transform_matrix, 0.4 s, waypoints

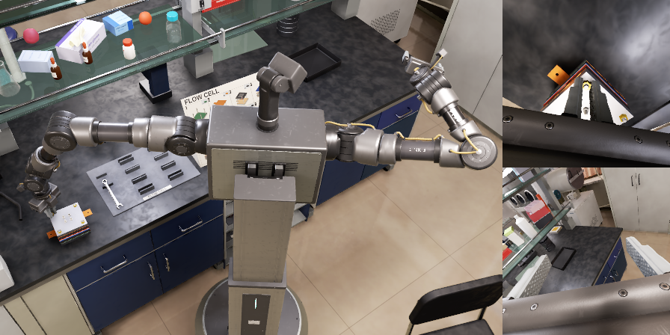R 404 -540 644, 93 -22 -29, -28 -94 -18, 110. L 84 807 87, 0 0 -100, 91 -42 0, 12. Base. Camera -1045 56 1710, 65 -1 -76, 3 -100 3
right matrix: 0.234 -0.280 0.931 0.404 -0.245 -0.944 -0.223 -0.540 0.941 -0.176 -0.290 0.644; gripper: 0.110
left matrix: 0.422 0.906 -0.002 0.084 0.906 -0.422 0.003 0.807 0.002 -0.003 -1.000 0.087; gripper: 0.012
base: 0.000 0.000 0.000

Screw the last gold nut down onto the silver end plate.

left matrix: 0.981 0.193 0.000 0.084 0.193 -0.981 0.003 0.807 0.000 -0.003 -1.000 0.087; gripper: 0.009
